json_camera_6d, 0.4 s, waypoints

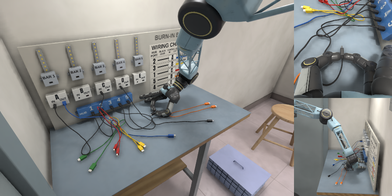R 42 78 828, -67 74 2, -56 -53 63, 4, tips 0 -17 158, 30 121 160, 0 11 160, -30 123 159. Camera 505, -3 -86 -51
{"arm": {"position": [0.042, 0.078, 0.828], "rotation": [-0.480, -0.413, -0.774, -0.563, -0.532, 0.633], "gripper": 0.004, "thumb": [0.000, -0.017, 0.158], "index": [0.030, 0.121, 0.160], "middle": [0.000, 0.011, 0.160], "ring": [-0.030, 0.123, 0.159]}}

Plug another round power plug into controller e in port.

{"arm": {"position": [0.045, 0.058, 0.817], "rotation": [-0.500, -0.422, -0.757, -0.526, -0.546, 0.652], "gripper": 0.000, "thumb": [0.000, -0.011, 0.156], "index": [0.030, 0.118, 0.162], "middle": [0.000, 0.004, 0.157], "ring": [-0.030, 0.114, 0.165]}}
